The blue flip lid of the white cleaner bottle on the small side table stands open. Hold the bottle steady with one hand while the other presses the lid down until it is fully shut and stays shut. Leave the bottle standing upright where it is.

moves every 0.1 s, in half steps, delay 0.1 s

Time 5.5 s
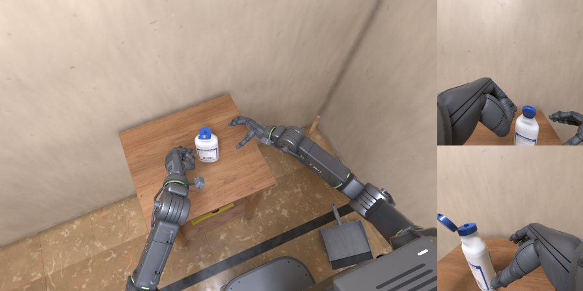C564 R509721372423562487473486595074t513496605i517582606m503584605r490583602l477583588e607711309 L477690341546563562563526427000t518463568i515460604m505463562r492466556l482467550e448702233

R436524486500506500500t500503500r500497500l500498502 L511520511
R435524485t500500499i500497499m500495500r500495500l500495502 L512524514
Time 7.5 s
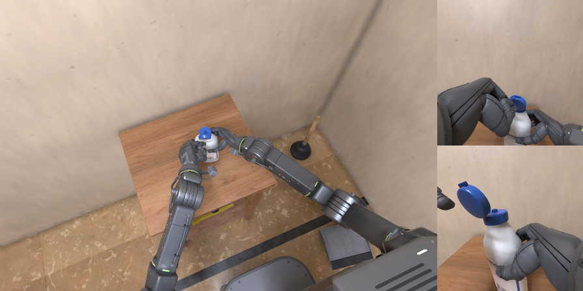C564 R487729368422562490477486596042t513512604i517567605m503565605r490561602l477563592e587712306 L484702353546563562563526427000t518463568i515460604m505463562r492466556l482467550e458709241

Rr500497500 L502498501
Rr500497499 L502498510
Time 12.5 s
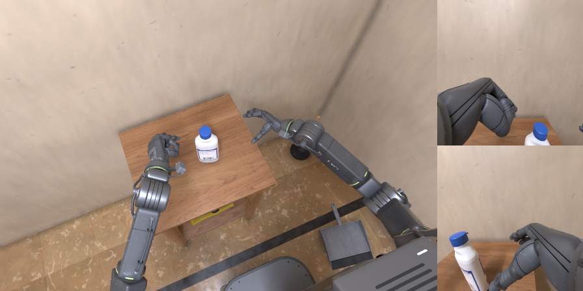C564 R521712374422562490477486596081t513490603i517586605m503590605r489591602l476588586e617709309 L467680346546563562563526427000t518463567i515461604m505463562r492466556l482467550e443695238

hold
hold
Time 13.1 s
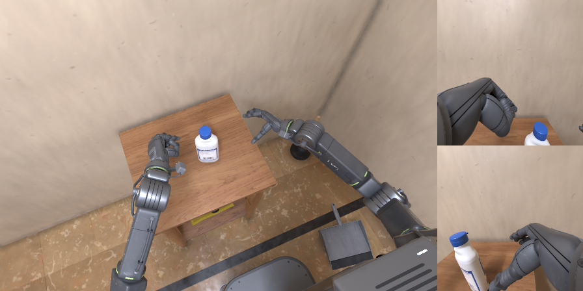C564 R521712374422562490477486596081t513490603i517586605m503590605r489591602l476588586e617709309 L467680346546563562563526427000t518463567i515461604m505463562r492466556l482467550e443695238

hold
R501498498
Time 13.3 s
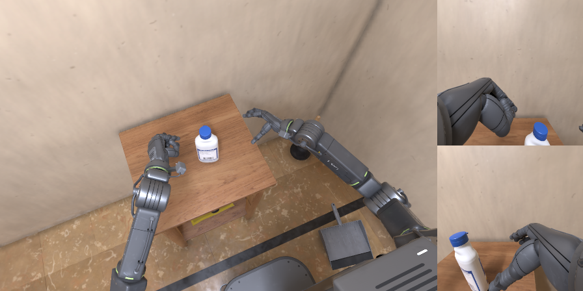C564 R521712374422562490477486596081t513490603i517586605m503590605r489591602l476588586e617709309 L467680346546563562563526427000t518463568i515461604m505463562r492466556l482467550e443695238

hold
hold
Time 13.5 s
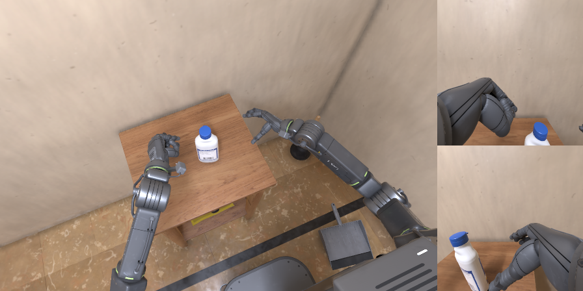C564 R521712374422562490477486596081t513490603i517586605m503590605r489591602l476588586e617709309 L467680346546563562563526427000t518463568i515461604m505463562r492466556l482467550e443695238

hold
hold
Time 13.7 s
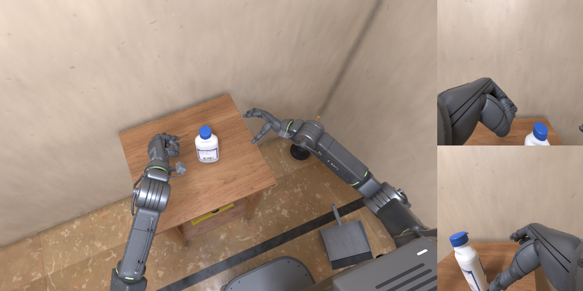C564 R521712374422562490477486596081t513490603i517586605m503590605r489591602l476588586e617709309 L467680346546563562563526427000t518463568i515461604m505463562r492466556l482467550e443695238

done
